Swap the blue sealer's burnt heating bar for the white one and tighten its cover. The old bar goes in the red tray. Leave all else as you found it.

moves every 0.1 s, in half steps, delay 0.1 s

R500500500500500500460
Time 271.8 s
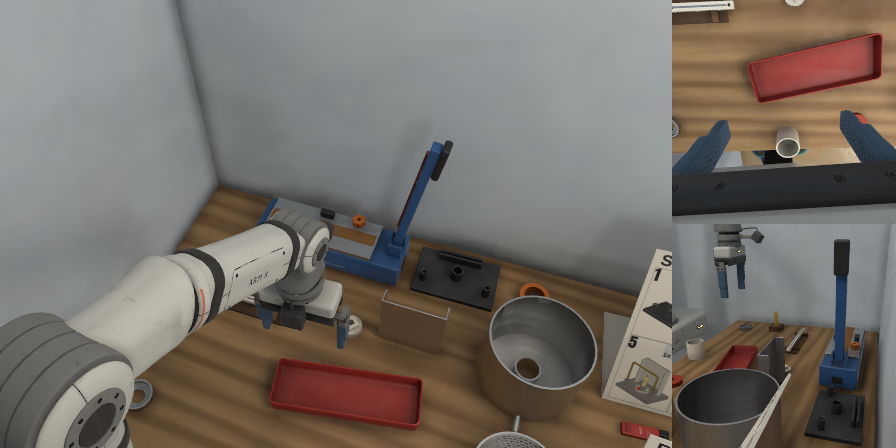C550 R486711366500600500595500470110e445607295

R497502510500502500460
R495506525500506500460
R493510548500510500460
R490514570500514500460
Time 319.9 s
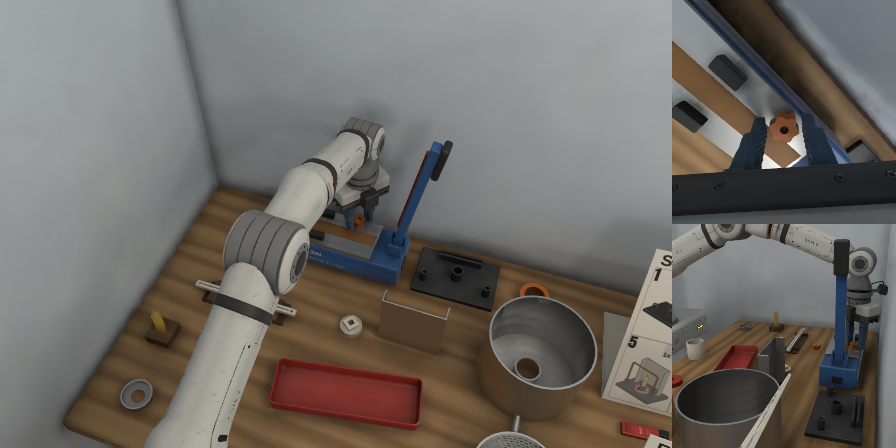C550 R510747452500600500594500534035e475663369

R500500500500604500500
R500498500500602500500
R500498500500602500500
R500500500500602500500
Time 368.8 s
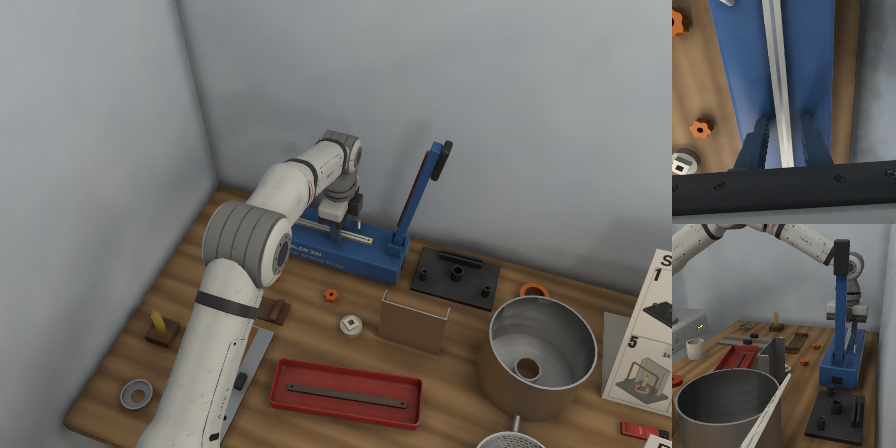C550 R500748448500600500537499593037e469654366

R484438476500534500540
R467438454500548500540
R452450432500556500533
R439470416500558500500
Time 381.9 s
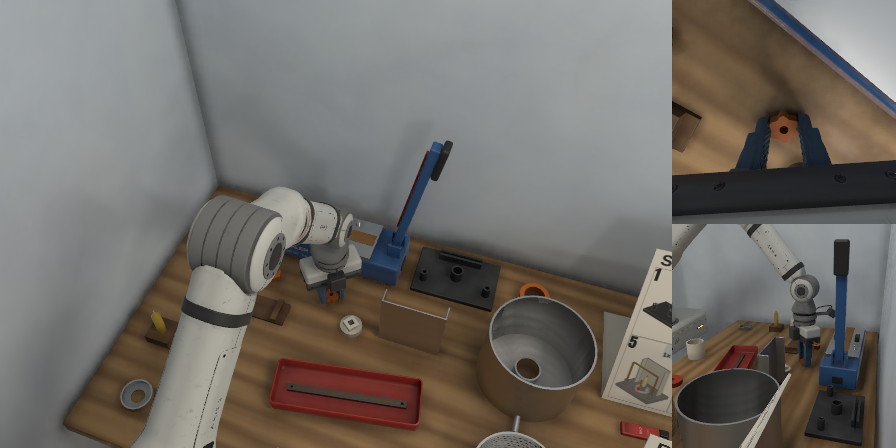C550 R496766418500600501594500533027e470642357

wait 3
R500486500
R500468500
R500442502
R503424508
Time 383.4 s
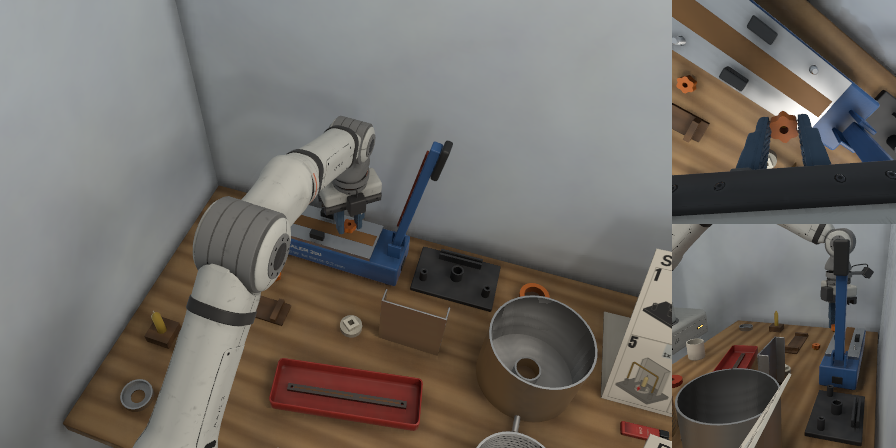C550 R507735443500600500594500533027e472649361

R524506555
R516506538
R509504519
hold
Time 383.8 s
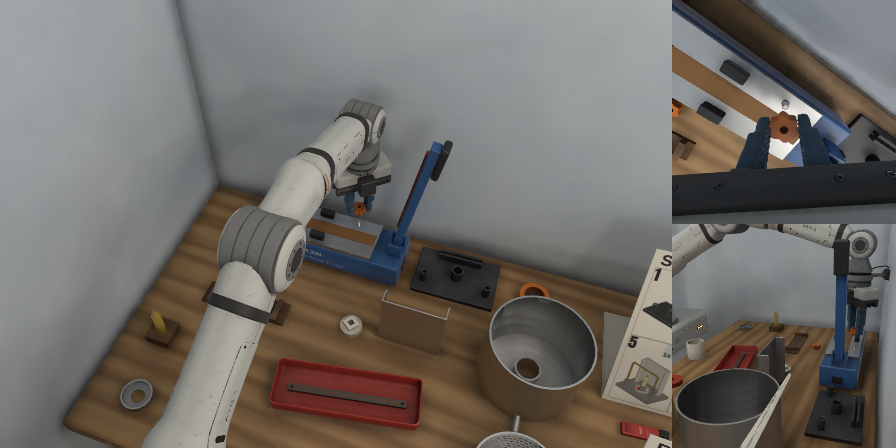C550 R510736452500600500594500533027e474659368

hold
hold
R498514498
R498530498
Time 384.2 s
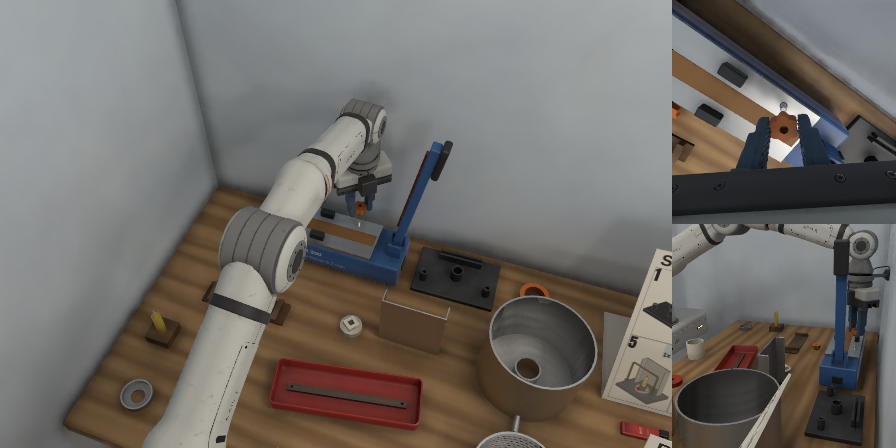C550 R510737452500600501594500533027e475659368

R498538500
R500536500
R500530498
R500524498
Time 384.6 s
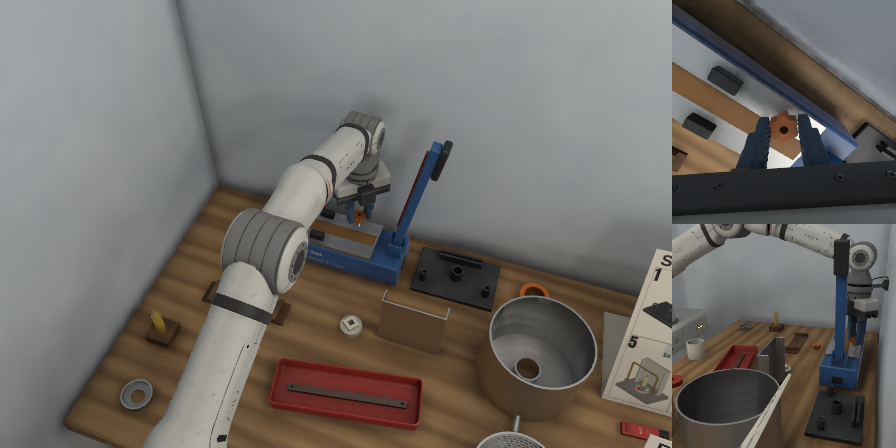C550 R510745452500600500594500533027e475662369

R500512500
hold
R500502498
hold
R500502498500508500500
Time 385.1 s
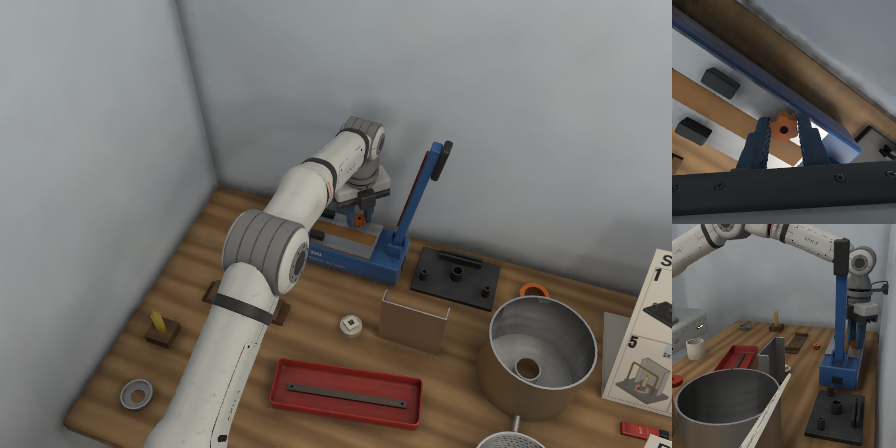C550 R510746452500600501594500533027e475662369

R500502498500546500500
R500502498500588500500
R500502498500610500500
R500502498500614500500
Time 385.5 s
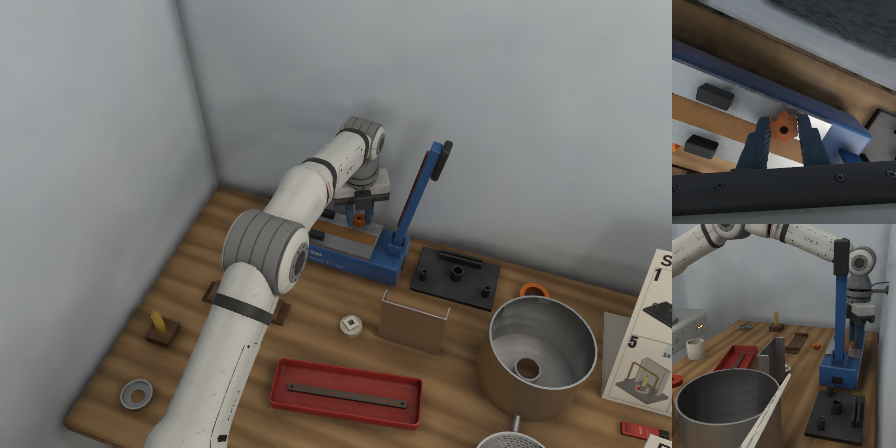C550 R510746452500600501600500493027e475662369

R500502498500614500500
R500502498500616500500
R500502498500616500500
R500502498500616500500
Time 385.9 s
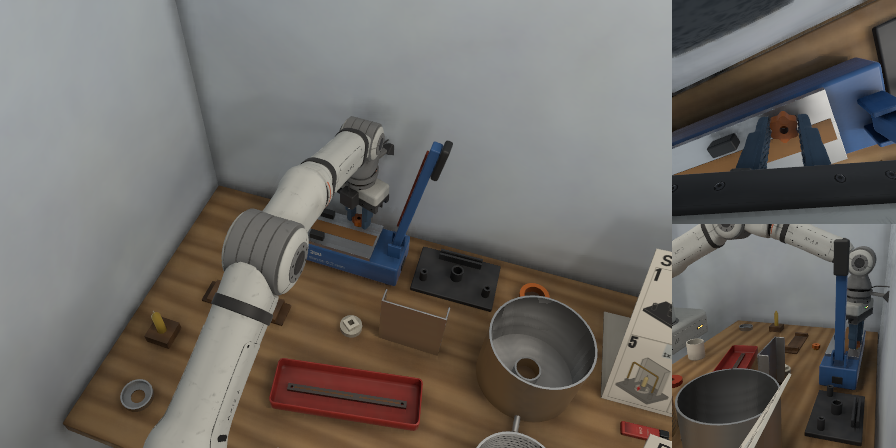C550 R510746452501600501563500422027e475662369

R500502498500614500500
R500502498500614500500
R500502498500616500500
R500502498500614500500
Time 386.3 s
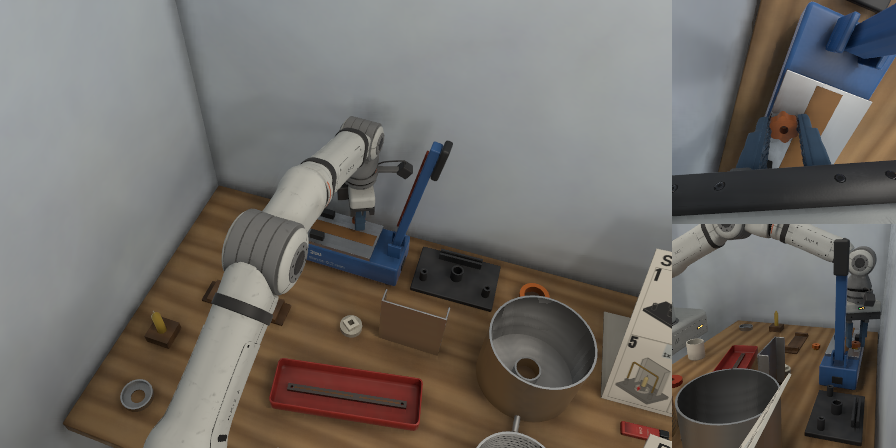C550 R510746452501600500487500401027e475662369

R500502498500596500500
R500502498500574500510
R500502498500542500508
R500502498500518500500
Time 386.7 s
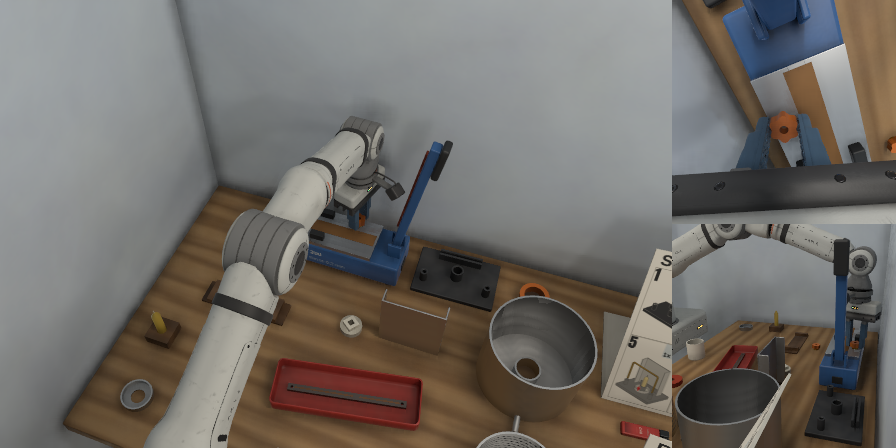C550 R510746452501600500432501427027e475663369

hold
R500498500500494500500
R500498500500458500500
R500498500500422500500
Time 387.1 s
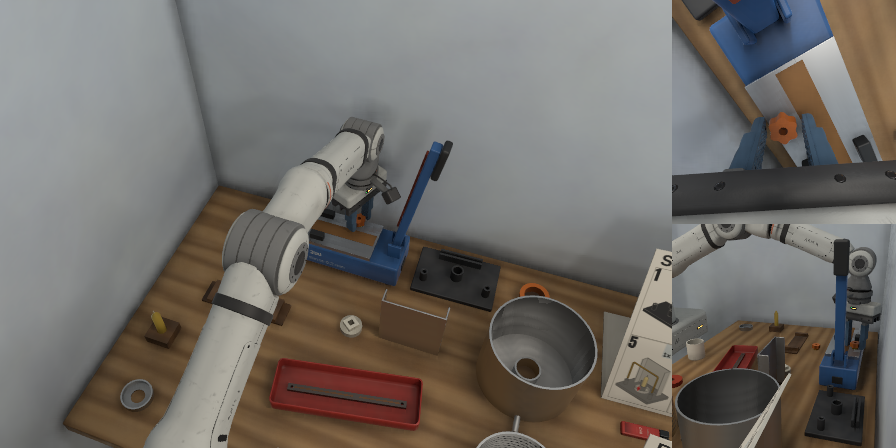C550 R510746452500600500432500426035e475663369

R500500500500402500500
R500500500500398500500
R500500500500396500500
R500498498500398500500
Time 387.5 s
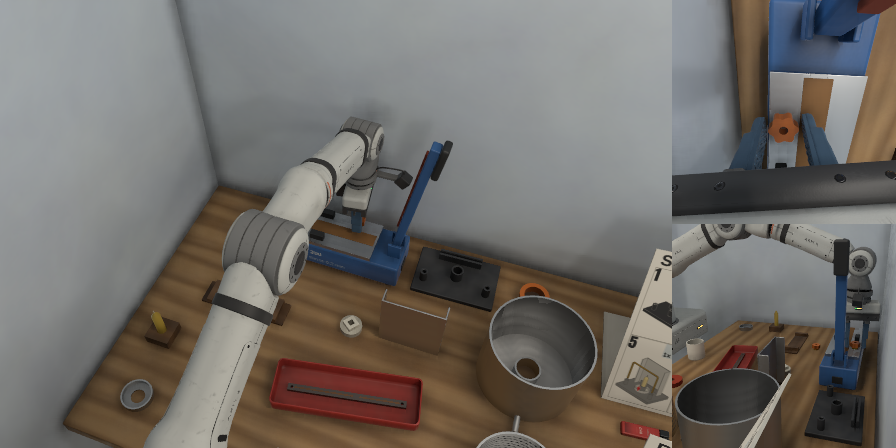C550 R510747452501600500495500400035e475662369

R500498498500398500500
R500498500500398500500
R500500500500398500500
R500500500500398500500
